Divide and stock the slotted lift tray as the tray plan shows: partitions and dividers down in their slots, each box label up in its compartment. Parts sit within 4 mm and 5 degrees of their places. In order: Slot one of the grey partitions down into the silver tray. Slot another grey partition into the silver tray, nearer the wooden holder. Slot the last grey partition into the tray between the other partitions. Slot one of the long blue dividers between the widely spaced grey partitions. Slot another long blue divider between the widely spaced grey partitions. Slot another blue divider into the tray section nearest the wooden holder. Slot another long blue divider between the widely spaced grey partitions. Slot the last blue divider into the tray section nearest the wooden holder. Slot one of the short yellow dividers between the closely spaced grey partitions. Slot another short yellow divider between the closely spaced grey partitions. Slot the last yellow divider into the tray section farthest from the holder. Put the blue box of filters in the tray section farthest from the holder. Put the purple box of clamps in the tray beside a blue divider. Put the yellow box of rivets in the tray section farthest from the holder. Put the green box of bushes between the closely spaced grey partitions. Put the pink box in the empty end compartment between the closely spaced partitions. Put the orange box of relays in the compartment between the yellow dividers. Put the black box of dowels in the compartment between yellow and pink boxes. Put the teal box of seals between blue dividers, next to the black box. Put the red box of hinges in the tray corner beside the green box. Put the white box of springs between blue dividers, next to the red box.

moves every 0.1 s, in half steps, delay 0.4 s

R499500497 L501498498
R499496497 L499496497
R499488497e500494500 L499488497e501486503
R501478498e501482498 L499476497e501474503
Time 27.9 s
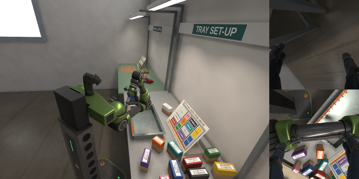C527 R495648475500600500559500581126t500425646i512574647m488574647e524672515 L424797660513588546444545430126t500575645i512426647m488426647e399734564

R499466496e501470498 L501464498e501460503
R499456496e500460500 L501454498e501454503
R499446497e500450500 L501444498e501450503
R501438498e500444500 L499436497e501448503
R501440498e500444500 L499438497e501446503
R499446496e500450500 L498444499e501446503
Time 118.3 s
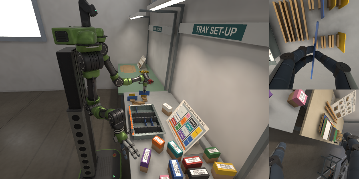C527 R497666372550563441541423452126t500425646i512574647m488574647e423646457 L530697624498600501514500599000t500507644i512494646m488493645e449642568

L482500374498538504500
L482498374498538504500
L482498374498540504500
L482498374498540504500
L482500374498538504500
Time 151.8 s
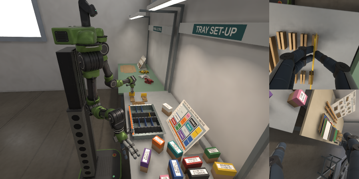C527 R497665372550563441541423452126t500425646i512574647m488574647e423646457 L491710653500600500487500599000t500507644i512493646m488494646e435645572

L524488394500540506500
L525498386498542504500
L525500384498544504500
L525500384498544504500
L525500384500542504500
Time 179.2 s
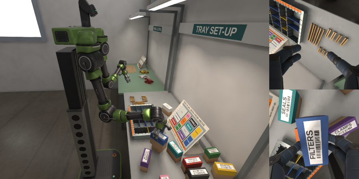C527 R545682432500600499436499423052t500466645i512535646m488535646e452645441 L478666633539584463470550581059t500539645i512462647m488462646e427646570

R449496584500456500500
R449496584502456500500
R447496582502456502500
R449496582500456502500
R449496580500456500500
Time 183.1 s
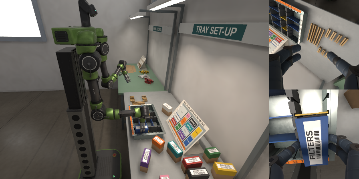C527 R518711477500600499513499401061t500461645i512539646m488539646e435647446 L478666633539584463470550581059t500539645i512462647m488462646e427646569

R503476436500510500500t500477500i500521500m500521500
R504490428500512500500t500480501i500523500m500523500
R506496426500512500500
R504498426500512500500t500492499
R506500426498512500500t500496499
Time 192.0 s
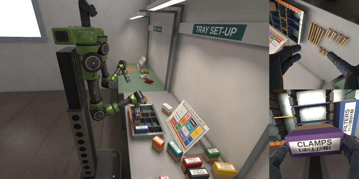C527 R506692504500600500513500401110t500437646i512565647m488565647e433647446 L478666633539584463470550581059t500539645i512462647m488462646e427646569

R498562498
R498548498
R498532498t500515502i500486502m500486502
R498516498t500505501i500495501m500495501
Rt500499500i500501500m500501500
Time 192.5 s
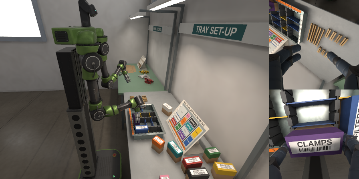C527 R506706504500600500513500401110t500437646i512565647m488565647e433647446 L478666633539584463470550581059t500539645i512462647m488462646e427646569

Rt500498500i500502500m500502500
Rt500498500i500503500m500503500
Rt500497500i500504500m500504500
Rt500494500
Rt500495500i500501500m500501500
Rt500498500
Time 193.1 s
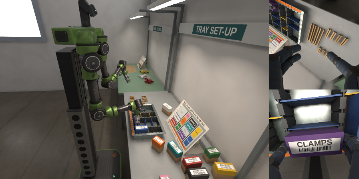C527 R506711504500600500513500401118t500433645i512568646m488568646e433647446 L478666633539584463470550581059t500539645i512462647m488462646e427646569

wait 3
R498462498
R498432498
R498438498
hold
R498492498
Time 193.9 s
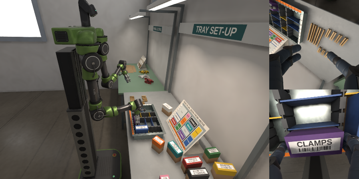C527 R506709504500600500513500401124t500429645i512570646m488570646e432647446 L478666633539584463470550581059t500539645i512462647m488462646e427646570

hold
hold
hold
B506497500
B515492500
B526487500
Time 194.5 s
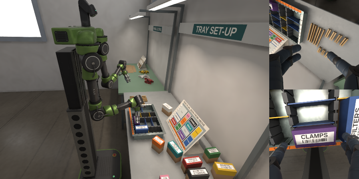C527 R506702504500600500513500401124t500429645i512570646m488570646e432647446 L478666633539584463470550581059t500539645i512462647m488462646e427646570

B536483500
B544479500
B549476500
L504500498500500500500 B553474500
B554473501
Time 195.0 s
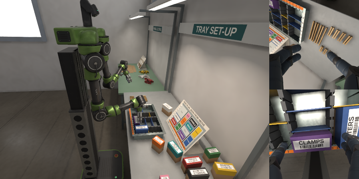C527 R516701501501600500513500401124t500429645i512570646m488570646e443647442 L488665630540584463471550581059t500539645i512462647m488462646e437646566

B553474501
B549476500
B543479500
B536483500
B527487500
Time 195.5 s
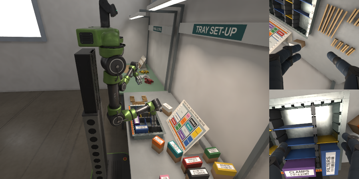C527 R548702490500600500513500401124t500429645i512570646m488570646e474647431 L519666619540584463470550581059t500539645i512462647m488462646e467646555

B517492500
hold
R492496501500500498500
hold
hold
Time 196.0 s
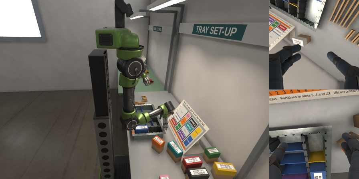C527 R566702483500600500513500401124t500429645i512570646m488570646e492647425 L539666612539584463470550581059t500539645i512462647m488462646e486646549

hold
hold
hold
hold
hold
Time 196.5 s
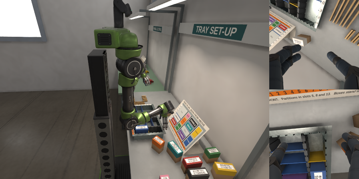C527 R565701484501600500513500401124t500429645i512570646m488570646e492647425 L537666613540584463470550581059t500539645i512462647m488462646e486646549

R499498492t500501500i500499500m500499500
R517496459500502494500t500510500i500490500m500490500
R537494421501504490500t500512500i500488500m500488500
R549492394501506486500t500512500i500488500m500488500
R553492386499506486500t500511500i500489500m500489500 L500498496
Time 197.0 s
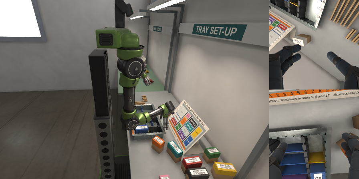C527 R566701483500600500513500401124t500429645i512570647m488570647e492647425 L538666613540584463470550581059t500539645i512462647m488462646e486646549

R555492386499508486500t500512500i500488500m500488500
R559490388499508486500t500512500i500488500m500488500
R563490393499506484500t500505500i500496500m500497500
R567490395497506484500t500502500i500498500m500498500
R571492397497506484500t500504500i500497500m500496500
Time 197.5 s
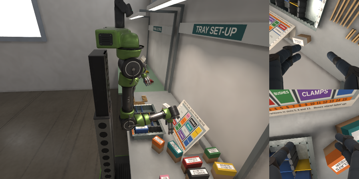C527 R577700462510600501509500400087t500448646i512551647m488551647e489647424 L538666613540584463470550581059t500539645i512462647m488462646e486646549

R574492400497508484500t500512499i500491500m500491500
R578492402499508484500t500503500i500498500m500498500
R580490404499508484500t500498500
R584490408499506486500
R585490413497506486500t500497500
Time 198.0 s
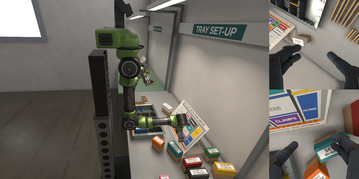C527 R593698438522598500504499400068t500458645i512543647m488543647e495647425 L538666613540584463470550581059t500539645i512462647m488462646e486646549

R589490417497506484500
R593492419499508484500
R597490424499508484500
R598490428499508484500
R598490432499506484500
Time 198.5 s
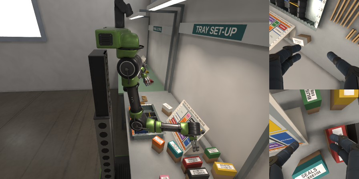C527 R613696418533594498498499400070t500456645i512543647m488543647e510646421 L538666613540584463470550581059t500539645i512462647m488462646e486646549

R600492434499506486500
R602494436499506486500
R599502442499506484500
R574524458499506488500
R542542475
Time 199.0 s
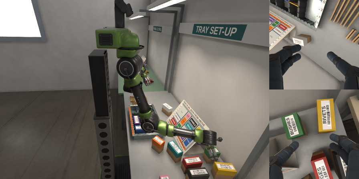C527 R637695401543590496493499400070t500456645i512543647m488543647e529639413 L538666613540584463470550581059t500539645i512462647m488462646e486646549

R515536489
hold
hold
R496498502
hold
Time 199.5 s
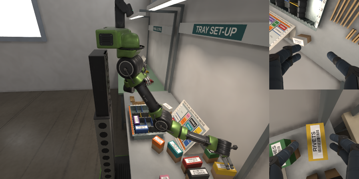C527 R652700392549587494489500401070t500456645i512543647m488543647e544630406 L538666612540584463470550581059t500539645i512462647m488462646e486646549

hold
hold
R500500502
hold
R498498502
hold
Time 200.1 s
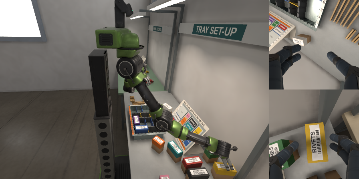C527 R652701392550587494489500401070t500456645i512543647m488543647e544630406 L538666613540584463470550581059t500539645i512462647m488462646e486646549

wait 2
R500520494502498500500
R503540490502496498500
R503552490
R500550496t500504500i500496500m500496500
R498536498t500505500i500495500m500495500
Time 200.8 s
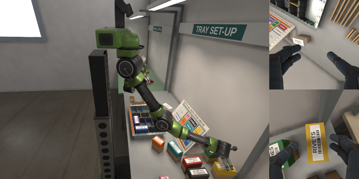C527 R652701392550587494489500401070t500456645i512543647m488543647e545630406 L538666613540584463470550581059t500539645i512462647m488462646e486646549

R496520500t500505500i500495500m500495500
R496506500t500505500i500495500m500495500
Rt500505500i500495500m500495500
Rt500505500i500495500m500495500
Rt500505500i500499500m500499500
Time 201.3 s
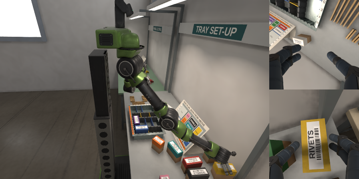C527 R653712391550586496491501400063t500459646i512540647m488540647e552623403 L538666612540584463470550581059t500539645i512462647m488462646e486646549

Rt500504499i500497499m500497499
Rt500512497i500491498m500491498
Rt500519495i500485497m500484497
Rt500519495i500484497m500484497
Rt500519495i500483497m500483497
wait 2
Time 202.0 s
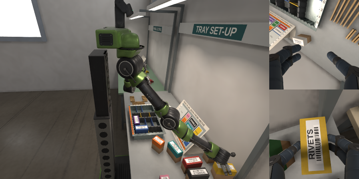C527 R653712391550586496491500400052t500466645i512535646m488535646e552623403 L538666613540584463470550581059t500539645i512462647m488462646e486646549

hold
R496494500
hold
R496496500500500500500
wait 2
R498456500
R498416500
R496386500
R490378503
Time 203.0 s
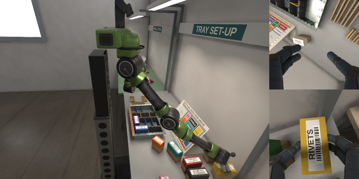C527 R653712391550586496491500400052t500466645i512535646m488535646e552623403 L538666612540584463470550581059t500539645i512462647m488462646e486646549

R479382508
R462392517500498500500
R433420531
R406450543500496500500
R387476553500494500500
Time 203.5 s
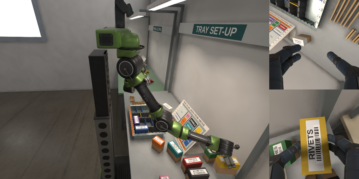C527 R652690391550586496491500400052t500466645i512535646m488535646e541632407 L538666612540584463470550581059t500539645i512462647m488462646e486646549

R383488559500492500500
R383494563500492500500
R386498565500494500500
R388498569500494500500
R390498571500494500500
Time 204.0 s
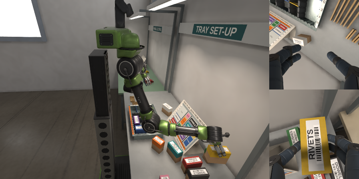C527 R632679401550586497494500400052t500466645i512535646m488535646e522642414 L538666612540584463470550581059t500539645i512462647m488462646e486646549

R392498573500494500500
R394498576500494500500
R395498580502494500500
R399496582502494500500
R403496584502492500500
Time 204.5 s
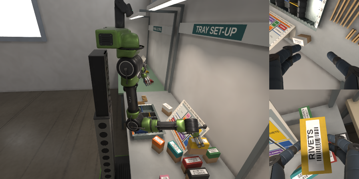C527 R606679417550586499499499400052t500466645i512535646m488535646e496647424 L538666613540584463470550581059t500539645i512462647m488462646e486646549

R405496587500492500500
R406496591500494500500
R410496593500494500500
R414496595502494500500
R416496596502494500500
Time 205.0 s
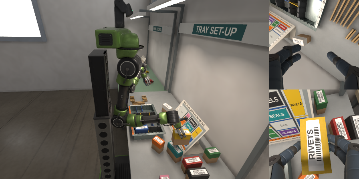C527 R583678436550586501504499400052t500466645i512535646m488535646e472645428 L538666613540584463470550581059t500539645i512462647m488462646e486646549

R418496600502494500500
R421496602502492500500
R425498604502492500500
R429498603
R443516586502494500500
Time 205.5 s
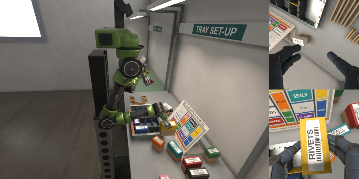C527 R564678459550587503508499400052t500466645i512535646m488535646e456639413 L538666613540584463470550581059t500539645i512462647m488462646e486646549

R457538563
R475558534
R487564513
R494546502
hold
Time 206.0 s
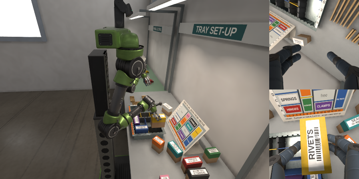C527 R550681480550587505512499401052t500466645i512535646m488535646e466639396 L538666613540584463470550581059t500539645i512462647m488462646e486646549

hold
R498498498
hold
hold
R498504498
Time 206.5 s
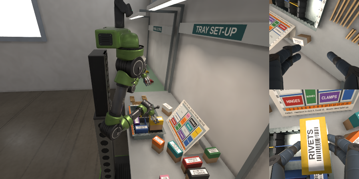C527 R548690482550587506512499401052t500466645i512535646m488535646e467639395 L538666613540584463470550581059t500539645i512462647m488462646e486646549

R498514496502498498500
R496526496
R496536496
R498550498
R498562500
R498566500
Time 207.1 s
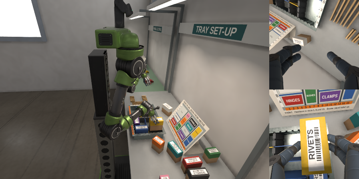C527 R548693482550586507513500401052t500466645i512535646m488535646e467639395 L538666613540584463470550581059t500539645i512462647m488462646e486646549

R498564498
R498548498
R498534498t500515497i500487498m500487498
R498518500t500506499i500495499m500495499
Rt500499500i500501500m500501500
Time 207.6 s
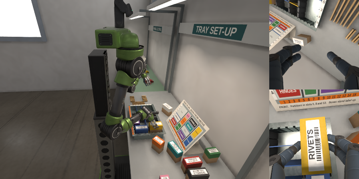C527 R548707482550586507513500401052t500466645i512535646m488535646e468640396 L538666613540584463470550581059t500539645i512462647m488462646e486646549

Rt500498500i500502500m500502500
Rt500497500i500503500m500503500
hold
Rt500498500
Rt500498500
hold
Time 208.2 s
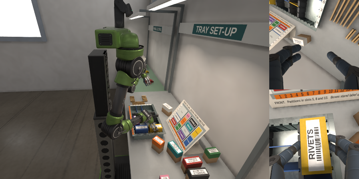C527 R549712482550586507513500401058t500463645i512538646m488538646e469640397 L538666613540584463470550581059t500539645i512462647m488462646e486646549

hold
Rt500499500
hold
R500500498
R500502496
hold
Rt500499501
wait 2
R498460500
